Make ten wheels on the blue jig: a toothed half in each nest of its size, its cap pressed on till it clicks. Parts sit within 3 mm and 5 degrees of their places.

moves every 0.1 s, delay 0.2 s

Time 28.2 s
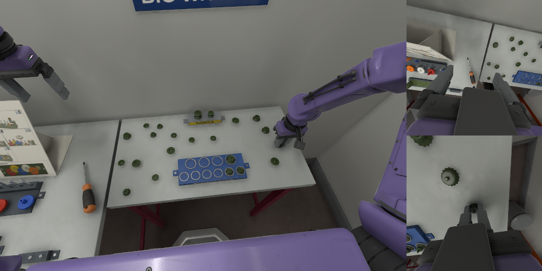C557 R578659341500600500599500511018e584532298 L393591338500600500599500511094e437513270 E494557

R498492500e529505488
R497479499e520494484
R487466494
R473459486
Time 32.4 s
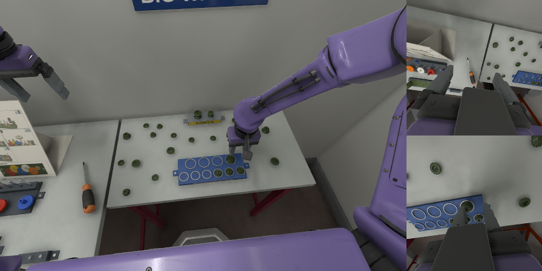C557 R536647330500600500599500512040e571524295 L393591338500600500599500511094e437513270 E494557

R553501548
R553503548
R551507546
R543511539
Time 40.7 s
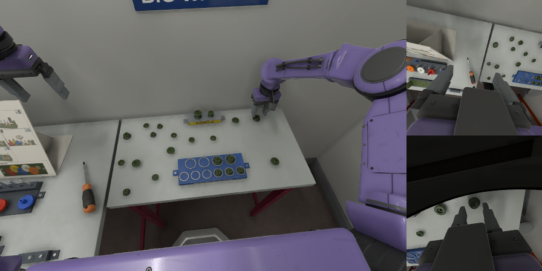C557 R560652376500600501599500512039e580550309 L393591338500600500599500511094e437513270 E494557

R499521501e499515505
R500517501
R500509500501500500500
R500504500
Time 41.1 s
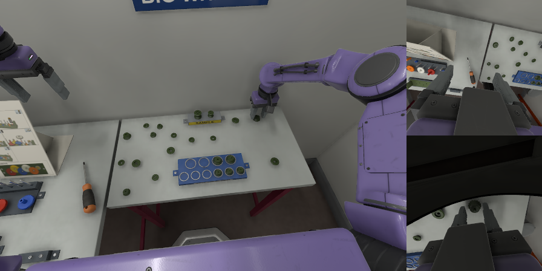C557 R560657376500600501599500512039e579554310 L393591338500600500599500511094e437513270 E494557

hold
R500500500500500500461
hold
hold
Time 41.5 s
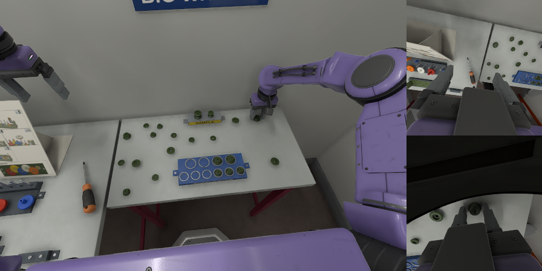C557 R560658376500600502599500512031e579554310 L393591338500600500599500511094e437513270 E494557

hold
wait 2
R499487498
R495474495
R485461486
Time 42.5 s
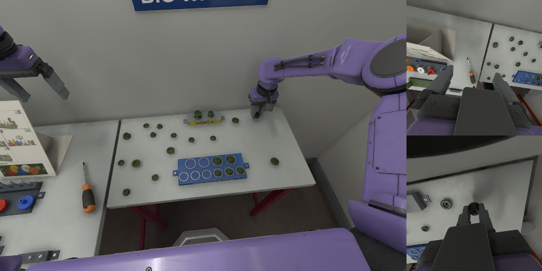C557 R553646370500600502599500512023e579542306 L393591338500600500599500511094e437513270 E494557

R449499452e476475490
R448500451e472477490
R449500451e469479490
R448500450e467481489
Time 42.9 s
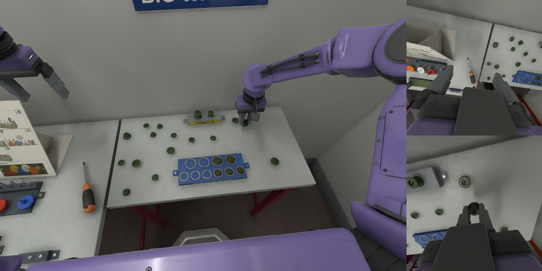C557 R538645355500600502599500512023e571533302 L393591338500600500599500511094e437513270 E494557

R448500451e465483488
R448500451e463485487
R449501451e461487487
R450505451e458491487
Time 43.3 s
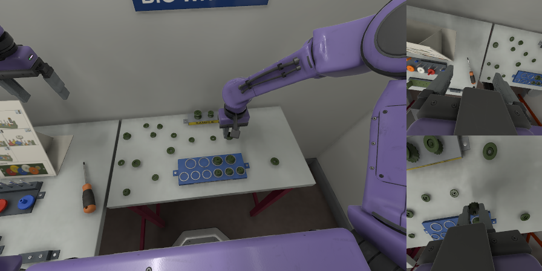C557 R519644337500600502599500512023e560527298 L393591338500600500599500511094e437513270 E494557

R452510453e457496489
R460517461e461503493
R470520472e468508497
R483516484e480508500
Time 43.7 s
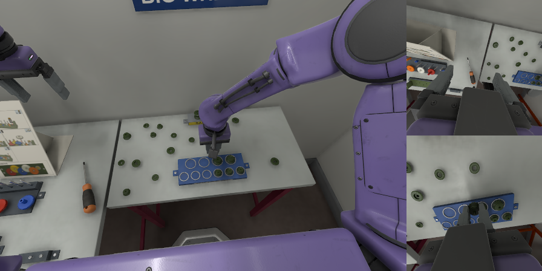C557 R506647324500600502599500512023e546525294 L393591338500600500599500511094e437513270 E494557

R492509493
hold
hold
hold
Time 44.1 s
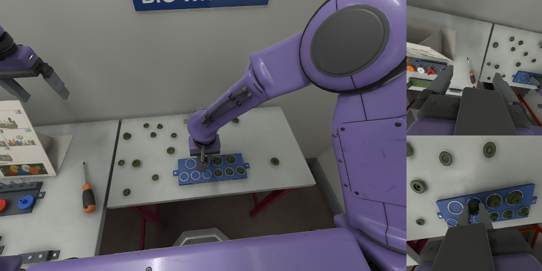C557 R501651320500600501599500512023e541527294 L393591338500600500599500511094e437513270 E494557

hold
R500507501
R500513501
R500514501
R500510501500500500510
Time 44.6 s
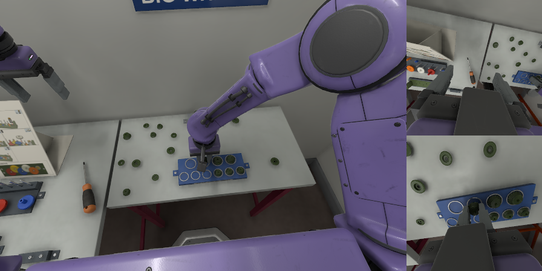C557 R501652320500600501599500512023e541528295 L393591338500600500599500511094e437513270 E494557

hold
hold
hold
hold
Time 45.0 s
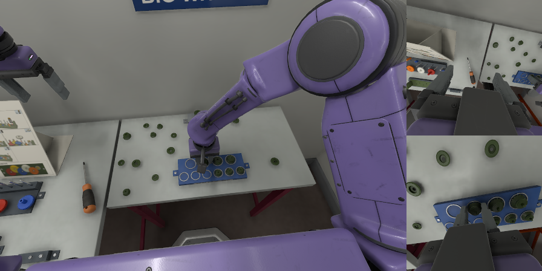C557 R501655321500600501599500512033e539530295 L393591338500600500599500511094e437513270 E494557

hold
R500489500
R502478503
R506471516
R511474531500500500507
R516483546
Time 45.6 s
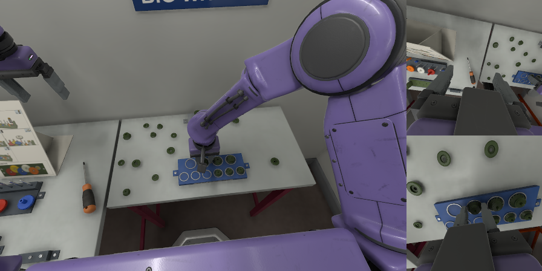C557 R502650322500600501599500512033e542527294 L393591338500600500599500511094e437513270 E494557

R519493553499500499500e526516520
R519504555
R518513552
R515519541
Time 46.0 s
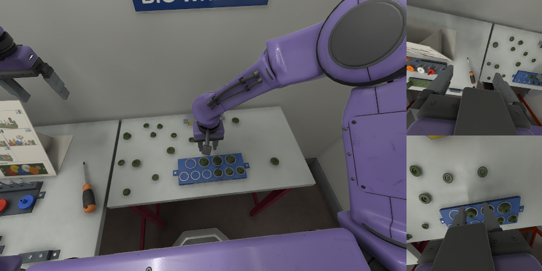C557 R506646335500600501599500512040e550530299 L393591338500600500599500511094e437513270 E494557

R511521529
R506516515
hold
R500503502
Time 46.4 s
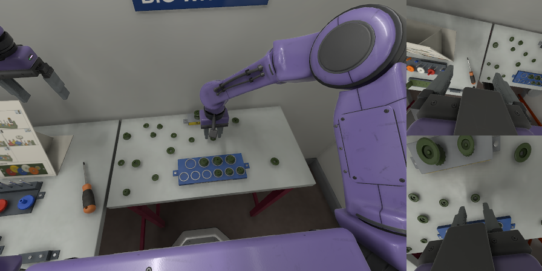C557 R511652348501600500599499512040e552538305 L393591338500600500599500511094e437513270 E494557

hold
hold
hold
R499511500
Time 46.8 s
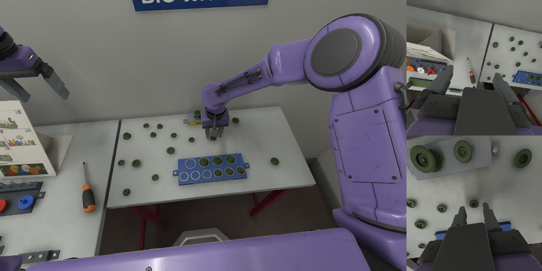C557 R511653349501600501599499512040e552539305 L393591338500600500599500511094e437513270 E494557

R499521500
R499524500
R500518500
R500509501500501501500
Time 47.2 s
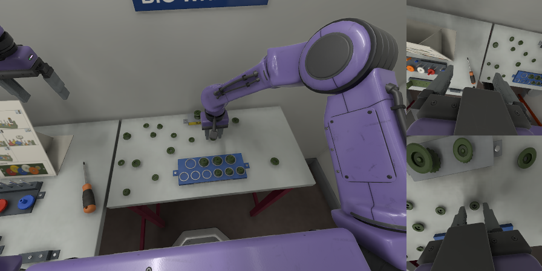C557 R510658349501600500599499512040e550542307 L393591338500600500599500511094e437513270 E494557

hold
R500501500
R500500500500500500460
hold
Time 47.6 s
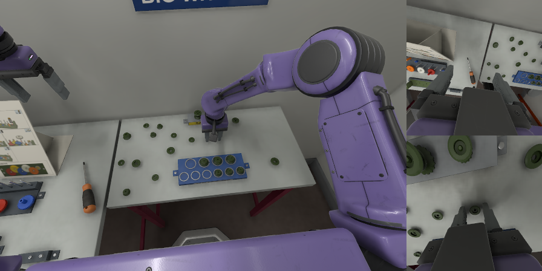C557 R510660349500600500599500511040e550544307 L393591338500600500599500511094e437513270 E494557

hold
hold
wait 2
R501488498
R503476495
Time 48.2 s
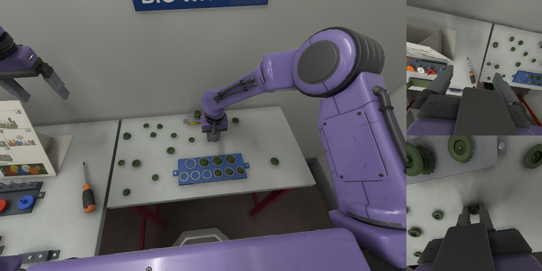C557 R510660349500600500599500511024e550544307 L393591338500600500599500511094e437513270 E494557

R510465485
R518463473
R526471461e523461477
R531483452
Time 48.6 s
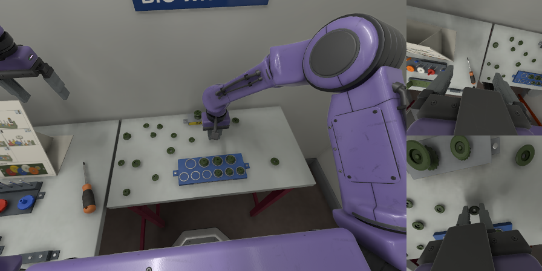C557 R513652345500600501599500511024e553536303 L393591338500600500599500511094e437513270 E494557

R534493448
R535499446
R534501445
R534502446
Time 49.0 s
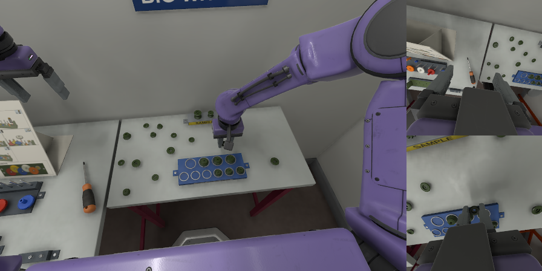C557 R523647330500600501599500511024e559525296 L393591338500600500599500511094e437513270 E494557

R530503453
R524503463
R514503477
R507502489
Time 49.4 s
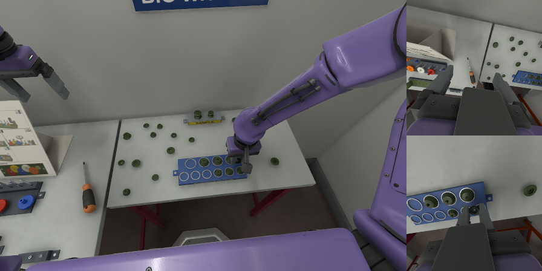C557 R534648314500600501599500511024e560518289 L393591338500600500599500511094e437513270 E494557

hold
hold
hold
R500505500
R500510501
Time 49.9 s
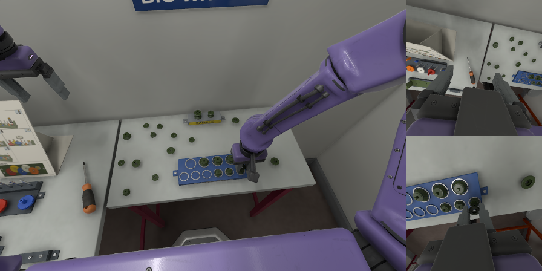C557 R535649312500600500599500511024e560517288 L393591338500600500599500511094e437513270 E494557

R500514501
R500514501
R500512500
R500511500
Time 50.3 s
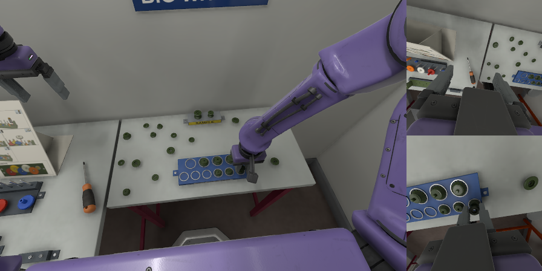C557 R535652312500600500599500511024e558519290 L393591338500600500599500511094e437513270 E494557

R500509500
R500511500
hold
R500511500
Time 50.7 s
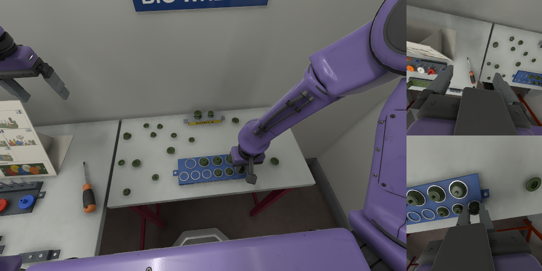C557 R535654313500600501599500511024e556520292 L393591338500600500599500511094e437514271 E494557

hold
hold
R500506500e503504504
R500502499
R500501500
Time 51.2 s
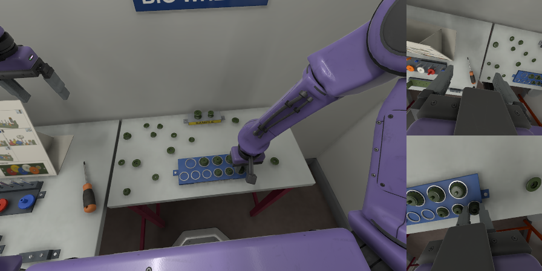C557 R535654313501600501599499511024e556521292 L393591338500600500599500511094e437514271 E494557

R500500500499500501510
R500500500500500500507
R500500500500500500500
hold
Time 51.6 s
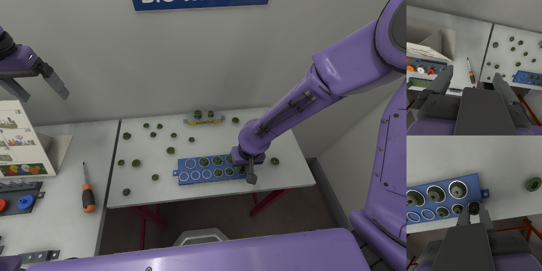C557 R535653312500600500599500511032e558520291 L393591338500600500599500511094e437513270 E494557

R500498500
R502488500
R507478502
R524475507
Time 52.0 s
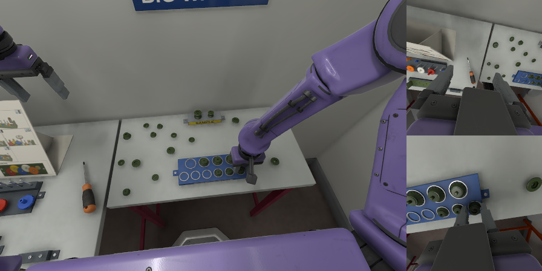C557 R535653312500600500599500511031e558520291 L393591338500600500599500511094e437513270 E494557

R542480511500500500516
R556490516
R562498518e554505493
R563506519
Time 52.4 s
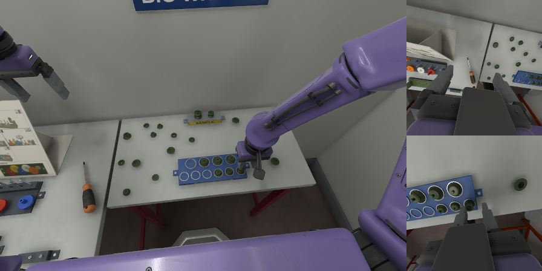C557 R545646315500600500599500511047e571516286 L393591338500600500599500511094e437513270 E494557

R561513517
R550519513
R536522510
R521517506
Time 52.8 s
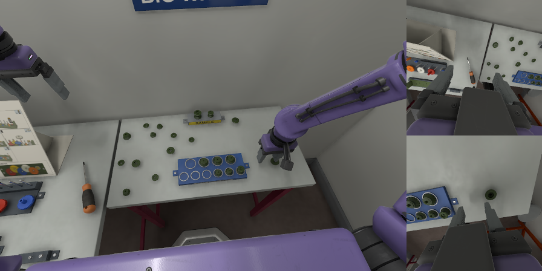C557 R562648320499600500599501511047e586521286 L393591338500600500599500511094e437513270 E494557

hold
R503503501
hold
hold
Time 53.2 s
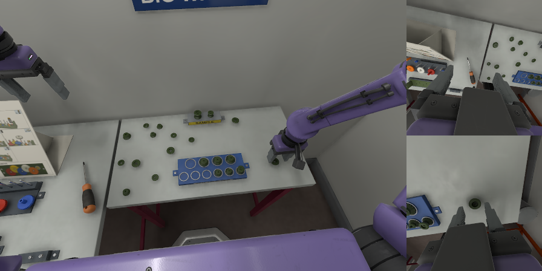C557 R569653322500600500599500511047e588523288 L393591338500600500599500511094e437513269 E494557

hold
R500511501
R499520501
R499523501
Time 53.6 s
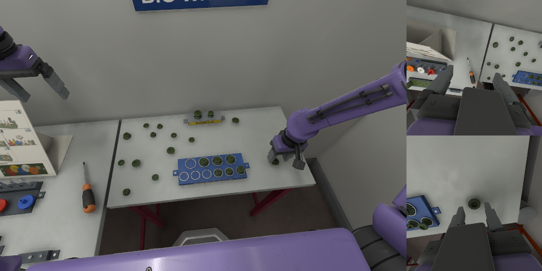C557 R569653322500600500599500511047e587524289 L393591338500600500599500511094e437513270 E494557

R499518500
R500510500
hold
hold
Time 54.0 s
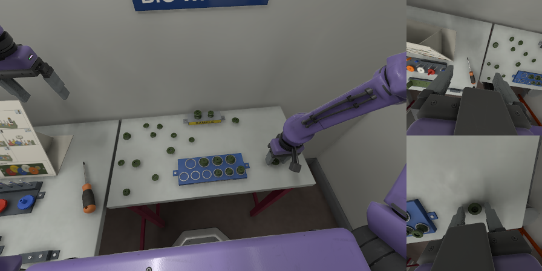C557 R569660323500600500599500511047e584527294 L393591338500600500599500511094e437513269 E494557

R500500500500500500460
R500500500500500500460
R500500500500500500461
hold
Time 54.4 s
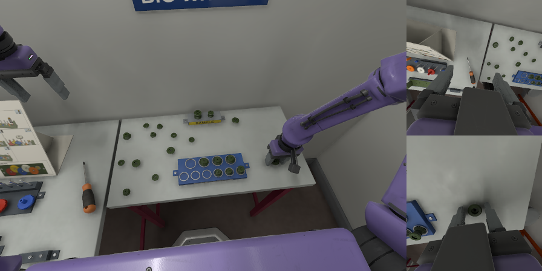C557 R569660323500600500599500511031e584528294 L393591338500600500599500511094e437513270 E494557

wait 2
R499488500
R495476500
R485463501e508479476
R472459500e501478476
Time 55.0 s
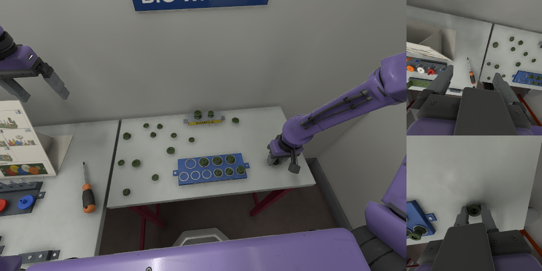C557 R569659323500600500599500511031e585526292 L393591338500600500599500511094e437513270 E494557

R458467500e487483487
R447479501e472489499
R440491501
R437497501
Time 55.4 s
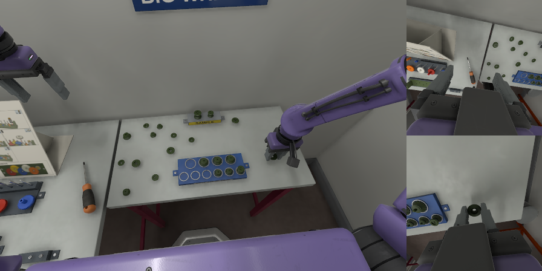C557 R558647323501600501599499511031e582520287 L393591338500600500599500511094e437513270 E494557

R436501501
R438502501
R446504500
R457504500
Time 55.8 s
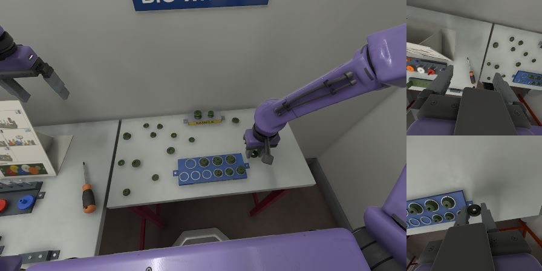C557 R540646323501600500599499511031e568520290 L393591338500600500599500511094e437513270 E494557

R473503500
R486502500
hold
hold
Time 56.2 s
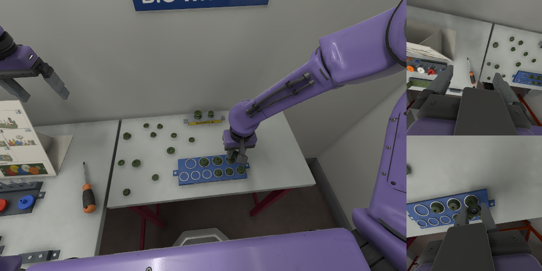C557 R527647323501600500599499511031e560521292 L393591338500600500599500511094e437513270 E494557

hold
hold
R501505500
R501510500
R501514500
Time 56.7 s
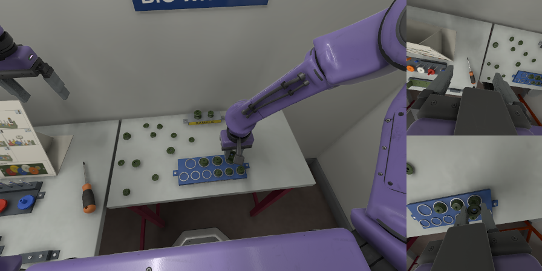C557 R526647323500600500599500511031e559521293 L393591338500600500599500511094e437513270 E494557

R500515500
R500515500
R500515500
R500515500
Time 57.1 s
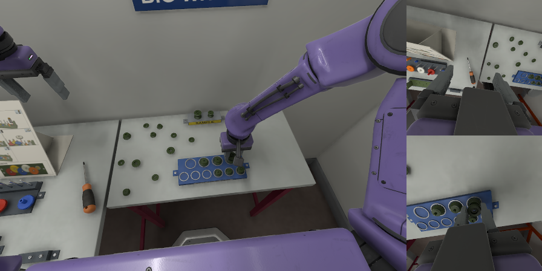C557 R526651323500600500599500511031e557524295 L393591338500600500599500511094e437513270 E494557

R500516500
R500517500
hold
hold
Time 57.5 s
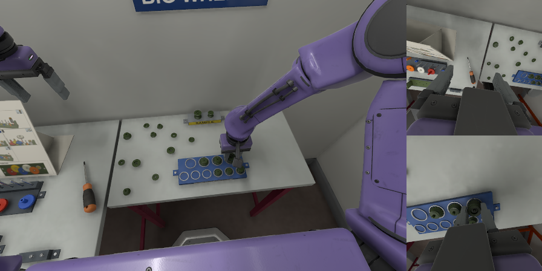C557 R526653325500600501599500511031e556525297 L393591338500600500599500511094e437514271 E494557

hold
hold
R500509500
R500502500e507502502
R500500500e508501501
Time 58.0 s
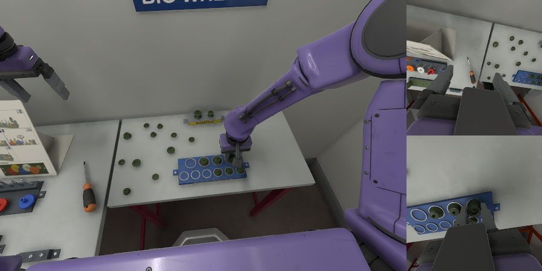C557 R527653325501600502599499511031e556525297 L393591338500600500599500511094e437514271 E494557

R500500500499500501510e507501502
R500500500499500501507
hold
hold
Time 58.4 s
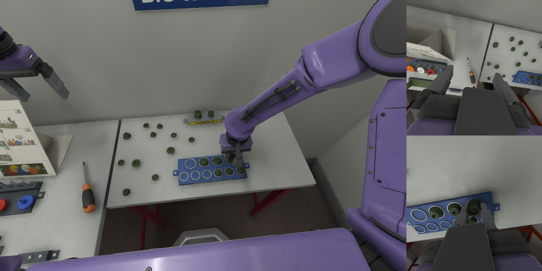C557 R527653323500600500599500511041e558524296 L393591338500600500599500511094e437513269 E494557

R500498500
R501489504
R502481510
R506480528
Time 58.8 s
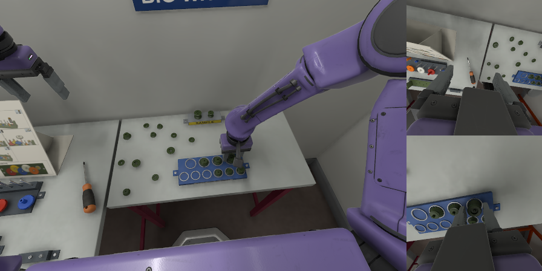C557 R527652323500600500599500511038e559524296 L393591338500600500599500511094e437513270 E494557

R509486546500500500510
R513494560
R514498567
R514500568
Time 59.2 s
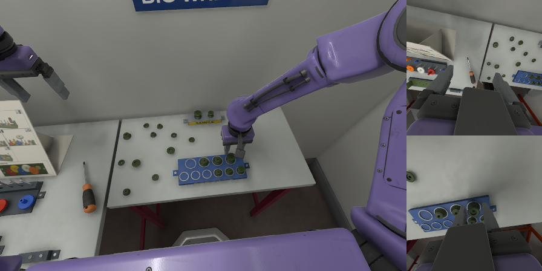C557 R528647333500600500599500511048e565526298 L393591338500600500599500511094e437513270 E494557

R514501567e510535523
R514506566e506539524
R513511564e502544524
R511518553
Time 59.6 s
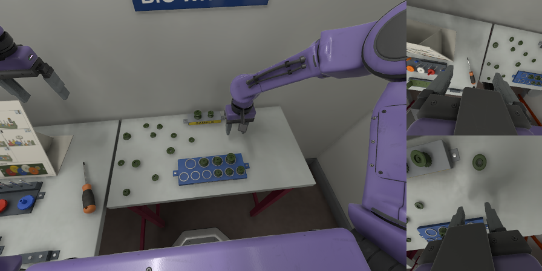C557 R532647354500600499599500512048e568536304 L393591338500600500599500511094e437513270 E494557

R508520539
R504516522
R501509510
hold
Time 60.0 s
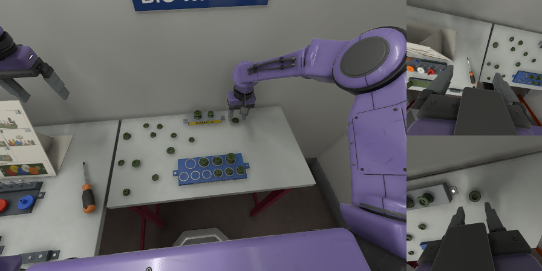C557 R536652371500600499599500511048e567549310 L393591337500600500599500511094e437513269 E494557

hold
hold
hold
R500511501
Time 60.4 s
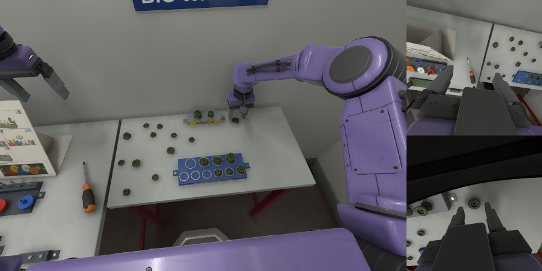C557 R536653372500600500599500511048e567550311 L393591338500600500599500511094e437513270 E494557

R500520501
R500523501
R500518501
hold
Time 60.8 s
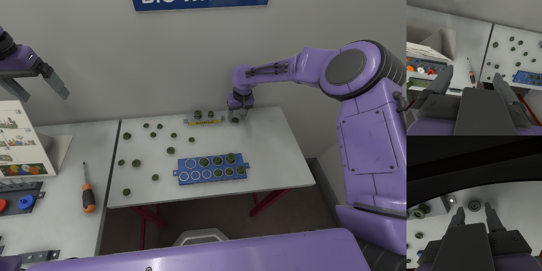C557 R536658372500600500599500512048e566553312 L393591338500600500599500511094e437513270 E494557

R500505499
R500501499
R500500499500500500460
R500500500500500500460
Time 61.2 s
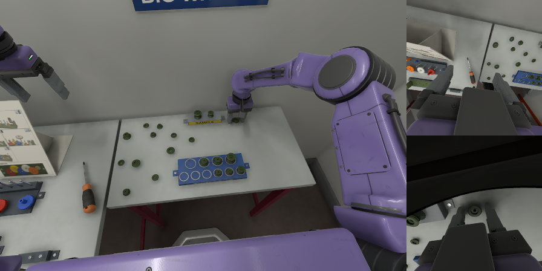C557 R536660372500600500599500511048e566554312 L393591338500600500599500511094e437513270 E494557

R500500500500500500460
hold
hold
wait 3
R500488499
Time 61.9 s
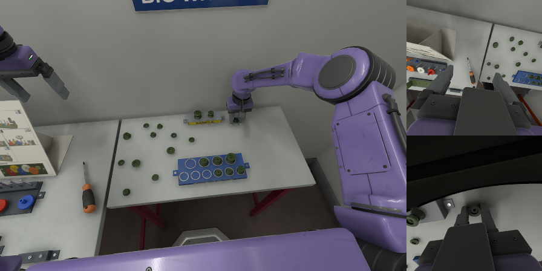C557 R536660372500600500599500511030e566554312 L393591338500600500599500511094e437513270 E494557

R498475495
R494462485
R488458472
R482467459e502457480
R477479448e497461480
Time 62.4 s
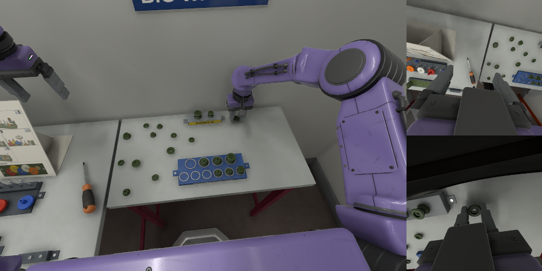C557 R535653370500600500599500511030e566546309 L393591337500600500599500511094e437513269 E494557

R474491442e492466481
R474497440e487469481
R473500439e483472482
R474501438e480475481
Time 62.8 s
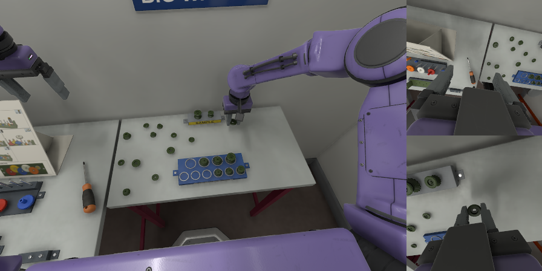C557 R528646354500600500599500511030e565533303 L393591338500600500599500511094e437513270 E494557

R473501438e477477481
R474502440e475479481
R478503448e476484484
R483504459e480489487
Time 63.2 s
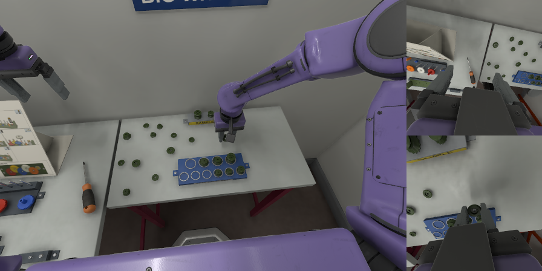C557 R519646332500600500599500511030e557526297 L393591338500600500599500511094e437513270 E494557

R490503475e487494492
Re494498497
hold
hold
